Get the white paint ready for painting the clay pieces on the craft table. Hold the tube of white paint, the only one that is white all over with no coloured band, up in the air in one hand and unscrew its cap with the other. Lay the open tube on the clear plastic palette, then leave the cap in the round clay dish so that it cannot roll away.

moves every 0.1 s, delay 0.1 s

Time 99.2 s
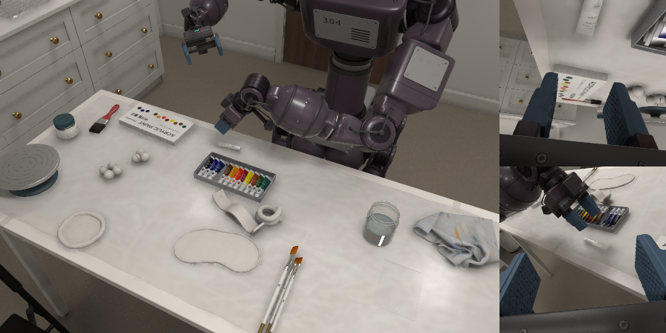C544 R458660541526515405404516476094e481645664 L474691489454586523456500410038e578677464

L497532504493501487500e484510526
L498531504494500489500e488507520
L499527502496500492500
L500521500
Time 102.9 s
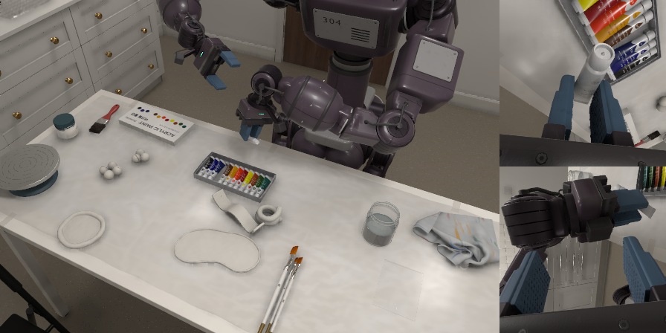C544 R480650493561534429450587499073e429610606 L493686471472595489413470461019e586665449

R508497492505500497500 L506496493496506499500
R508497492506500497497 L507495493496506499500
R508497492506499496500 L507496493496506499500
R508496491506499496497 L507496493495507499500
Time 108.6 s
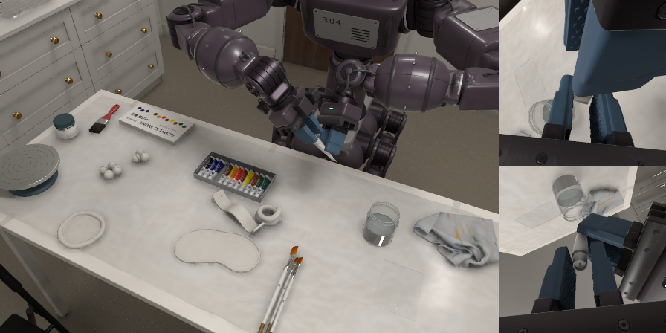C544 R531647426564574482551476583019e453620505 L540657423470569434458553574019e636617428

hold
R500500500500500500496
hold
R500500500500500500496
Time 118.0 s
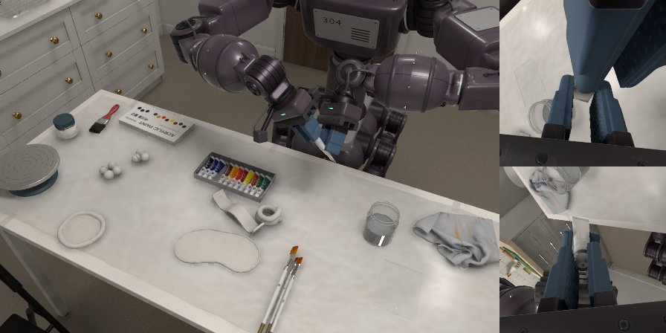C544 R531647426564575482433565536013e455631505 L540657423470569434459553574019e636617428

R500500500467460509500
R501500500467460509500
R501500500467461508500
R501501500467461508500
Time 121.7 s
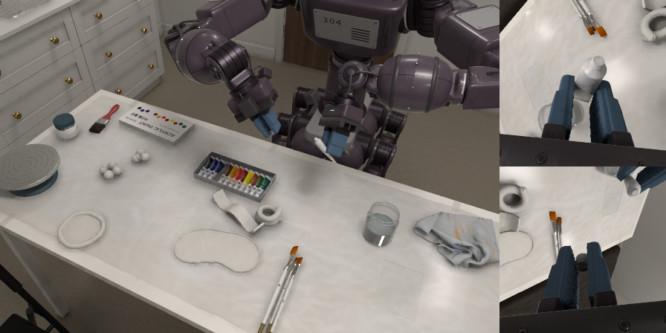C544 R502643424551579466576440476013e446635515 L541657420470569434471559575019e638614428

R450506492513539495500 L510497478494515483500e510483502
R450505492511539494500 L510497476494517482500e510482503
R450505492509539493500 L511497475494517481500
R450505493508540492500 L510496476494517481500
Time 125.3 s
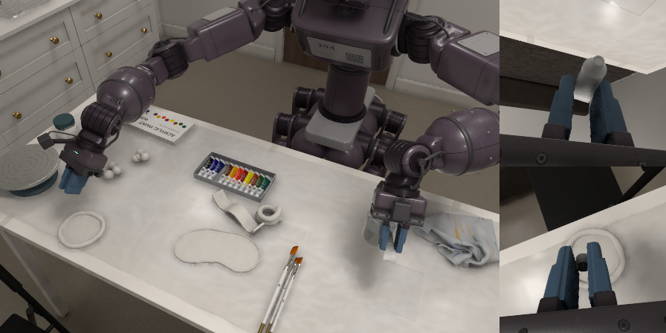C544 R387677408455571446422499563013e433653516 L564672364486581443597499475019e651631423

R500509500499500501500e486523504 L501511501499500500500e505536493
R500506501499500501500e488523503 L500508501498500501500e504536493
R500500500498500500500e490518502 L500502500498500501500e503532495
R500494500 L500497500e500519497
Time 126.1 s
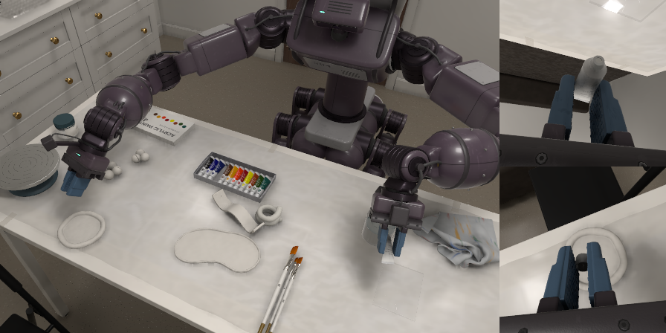C544 R387678409455570444423500563013e427662517 L564674364485579441597500475019e653647420

L503506499501500500500
L506511499503500499500
L510523497507500498500
L514531496509500498500
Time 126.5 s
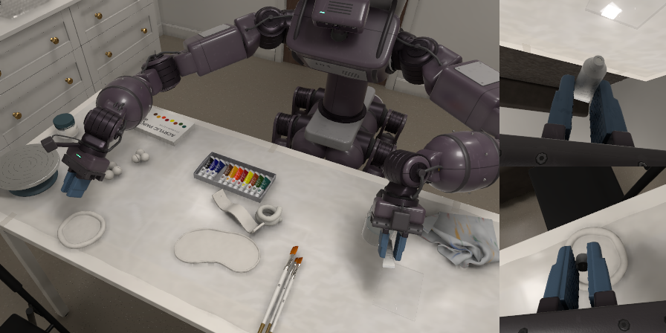C544 R387678409455570444422500563013e427662517 L567679364486582444597500475019e654648420

L519538495511499497500
L521542495513499497500
L519541495513500497500
L516537496511500498500
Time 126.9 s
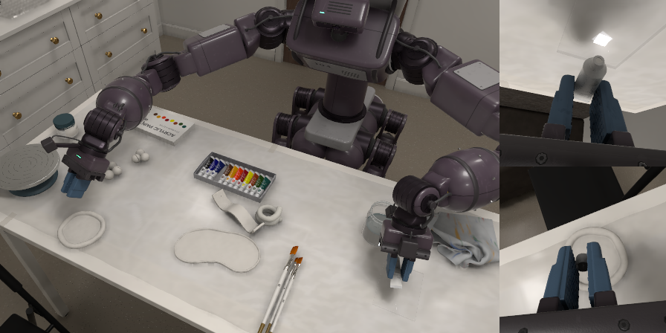C544 R387678409455570444423500563013e427662517 L574694362490590458597500476019e656651421

L512530497507500498500
L508524498504500499500
L503517499
R500501500 L501512500501500500511
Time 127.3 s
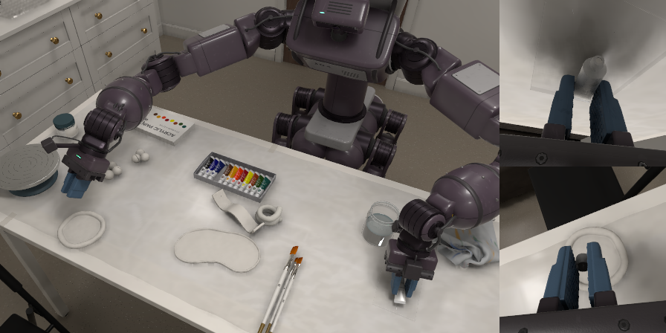C544 R387678409455570444422500563013e427662517 L578706360491594467597500476019e656656422

R500505500501500499500 L500508501
R500510500504500498500 L500507500
R499519500507500495500
R499526499509500492500 L500506500
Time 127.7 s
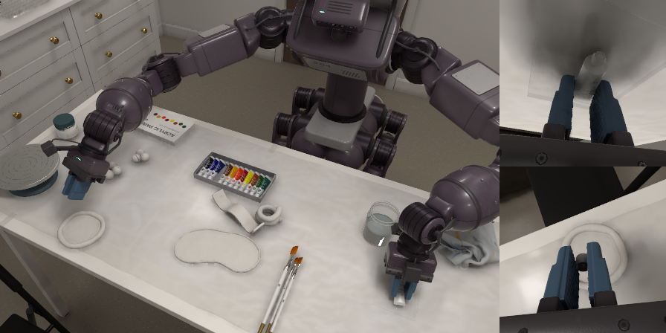C544 R387682409458574448422500563013e428663515 L578707360491594467597501476029e655657422

R498532499512500491500 L501505500
R498534499513500490500 L501504500
R499534501513501490500 L501501500
R499532501512501491500 L501497500
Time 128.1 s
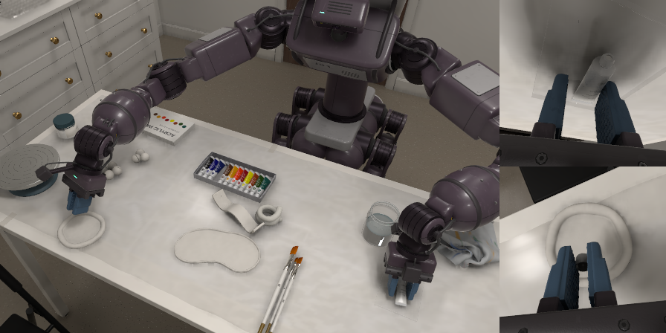C544 R386695409468586461422500563013e432663508 L578707360491594467597501476030e655657422

R499526500509500494500 L500489500499500500500
R500521501505500496500 L500480500497500500525
R500516502 L500471502494500501500
R500514501501500499509 L500466502492500502500e510482504
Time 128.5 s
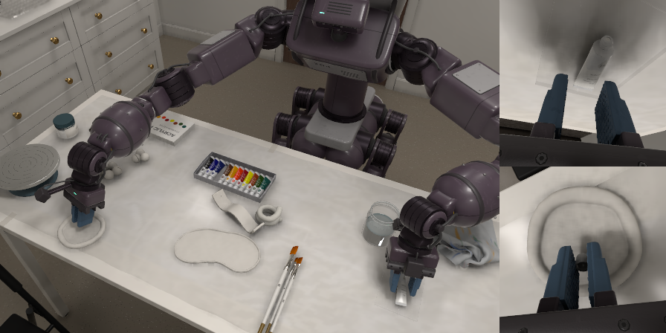C544 R386707409476593471422500563013e440663498 L578700361491592463597500476030e657654422

R499509500 L500461502489500503500
R500505499 L501458503487500503500
L501462504487500503500
R500503500 L500468502489500503500
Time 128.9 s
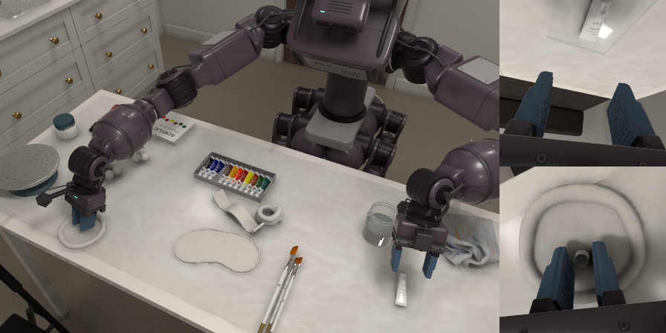C544 R386708409476593471422500563021e442663497 L579683362487584447597500476055e663646425

R500502500 L500477501492500502500
R500500500 L500485501495500501500
R500498500 L500493500
R499493500 L500497500499500500500
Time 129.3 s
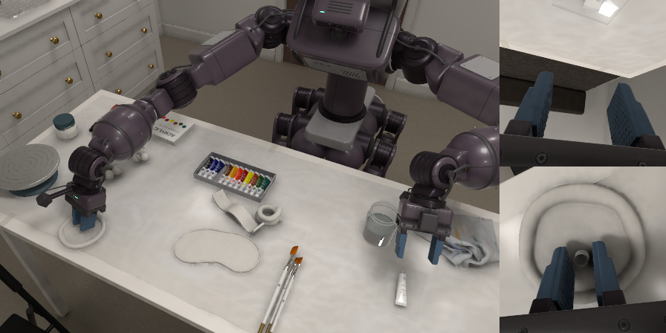C544 R386708409477593471422500563022e441663497 L579676363485579441597500476055e664644426

R500485500499500502500
R500478500497500503533 L500500500
R500474500494500505500
R500469500491500506500
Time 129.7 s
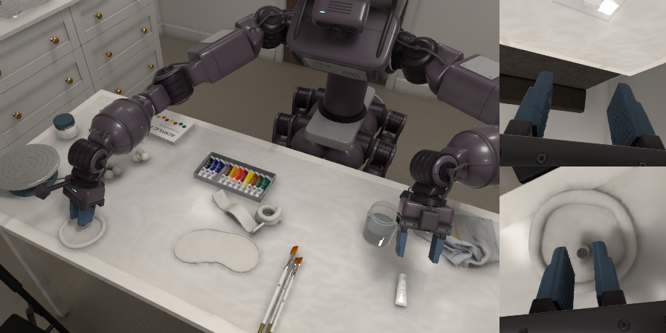C544 R386700409472590467423499563022e437662502 L579675363485579440597500476055e665644426

R500466500489500508500
R500464500487500510500
R501468499488500510500
R500473499490500508500
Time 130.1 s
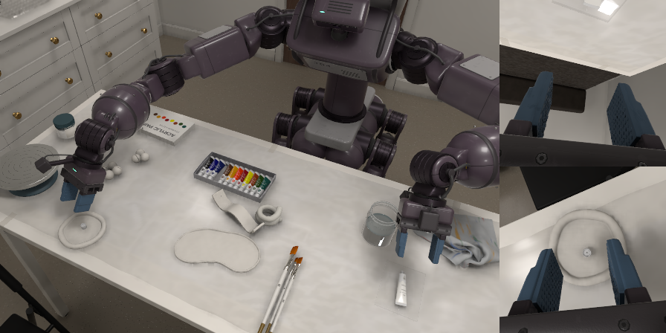C544 R386685409460579453423499564055e429661513 L579675363485579440597500476055e665644426

R500480499492500506500
R500487500495500504500
R500495500
hold
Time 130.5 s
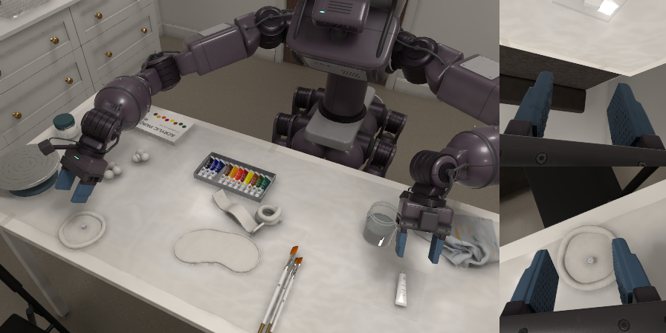C544 R386678409455572447423499564055e428661516 L579675363485579440597500476055e665644426

hold
hold
hold
hold
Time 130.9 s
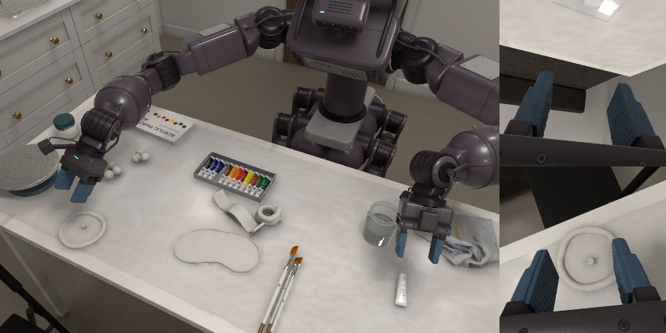C544 R386678409456572447423499564055e428661516 L579676363485579440597500476055e665644426

hold
hold
hold
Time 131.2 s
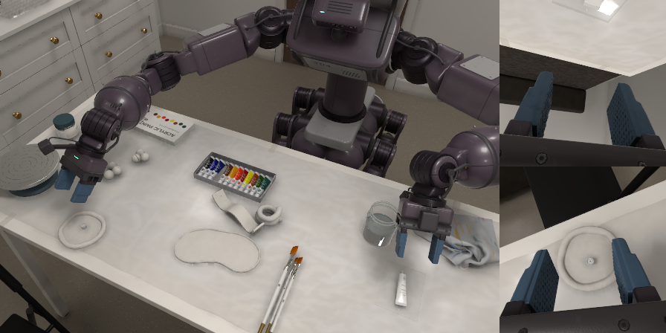C544 R386679409456572447423499564055e428661516 L579676363485579440597500476055e665644426

hold
hold
hold
hold
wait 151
done
